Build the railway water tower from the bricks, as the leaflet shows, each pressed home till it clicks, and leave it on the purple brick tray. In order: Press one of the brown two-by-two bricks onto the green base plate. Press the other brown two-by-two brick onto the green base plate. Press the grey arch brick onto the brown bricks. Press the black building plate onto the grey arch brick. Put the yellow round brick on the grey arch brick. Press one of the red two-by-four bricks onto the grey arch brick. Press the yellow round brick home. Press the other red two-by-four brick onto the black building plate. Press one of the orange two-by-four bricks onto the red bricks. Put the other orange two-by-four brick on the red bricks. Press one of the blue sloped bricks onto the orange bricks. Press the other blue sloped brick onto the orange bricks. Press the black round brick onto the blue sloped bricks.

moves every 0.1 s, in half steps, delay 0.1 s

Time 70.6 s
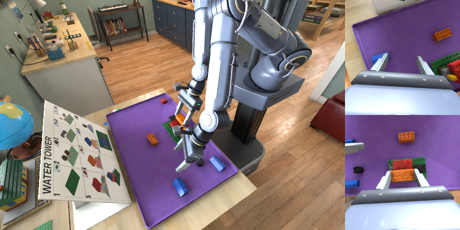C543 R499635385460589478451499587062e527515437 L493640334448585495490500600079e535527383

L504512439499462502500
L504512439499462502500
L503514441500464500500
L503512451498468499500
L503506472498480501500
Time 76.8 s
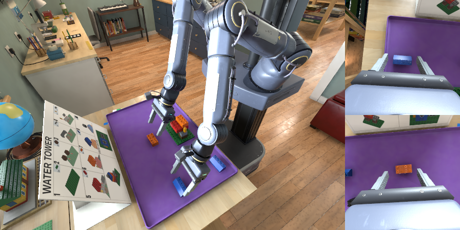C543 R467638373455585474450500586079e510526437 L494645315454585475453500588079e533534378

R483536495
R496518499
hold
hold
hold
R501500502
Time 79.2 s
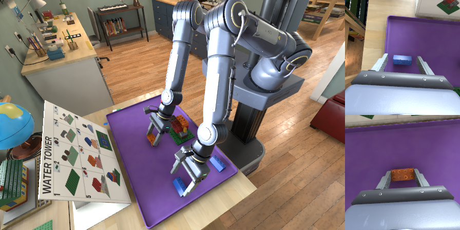C543 R463653372453584473449499586062e510540428 L494645315454585475453500588079e533534378

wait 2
R509476504
R518452509
R540428513
R563424521501502498500
R578426525e554424523
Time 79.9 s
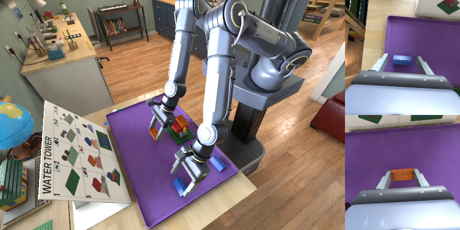C543 R469643373453584473449500586062e513532431 L494645315454585475453500588079e533534378

R585434529500502500500e563432519
R589452530
R580474527500502500500
R551504518
R521528508
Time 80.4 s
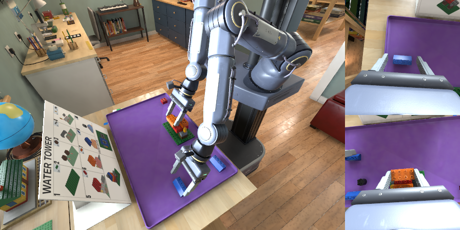C543 R490630380453584473450500587062e529515436 L494645315454585475453500588079e533534378

R503528503
hold
hold
hold
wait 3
R505500505500502500500
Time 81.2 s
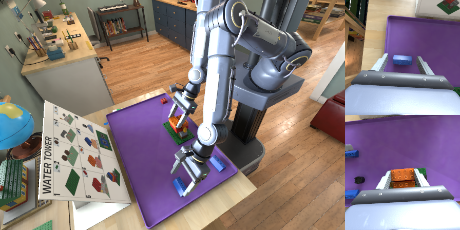C543 R491635380453584473451500587062e531517433 L494645315454585475453500588079e533534378

R506502508
R507504506
R505506505501500502500
R503508503
R501508502500500500500
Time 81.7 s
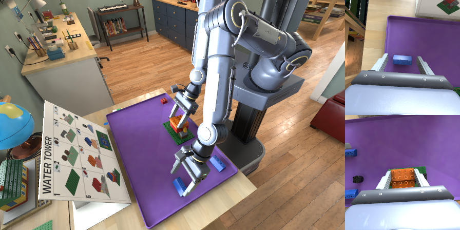C543 R492636381452584475452499587062e533518432 L494645315454585475453500588079e533534378

R499508502
R501510502
hold
hold
R499516502
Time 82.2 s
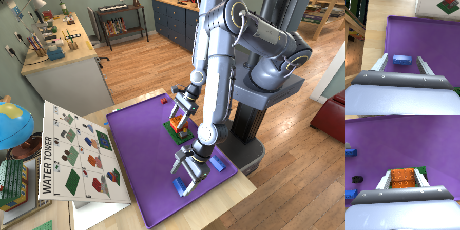C543 R492637381452584474452499587062e533518431 L494645315454585475453500588079e533534378

R499520502501500496500
R501522502
R501522502
hold
hold
hold
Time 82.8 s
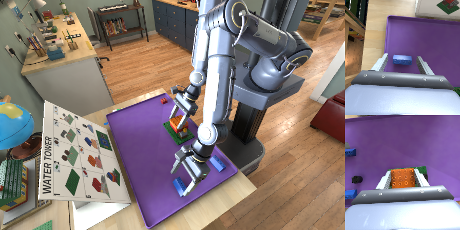C543 R492637381452584474452499587062e533519431 L494645315454585475453500588079e533534378

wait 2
R501512502501500498500 L499516502
R501504502500500500500 L499534504e486530498
L499538502
R501502502 L501530502
L501520502
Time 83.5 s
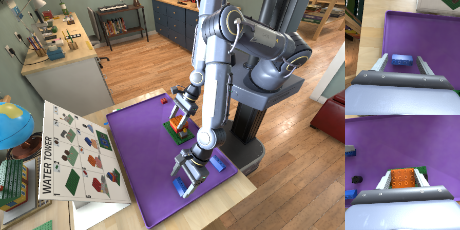C543 R492637381452584474451499587062e533519431 L494651315454585475453500588079e531539377

L501512502
hold
hold
hold
R501502502500500500514 L499500502500500500472
hold
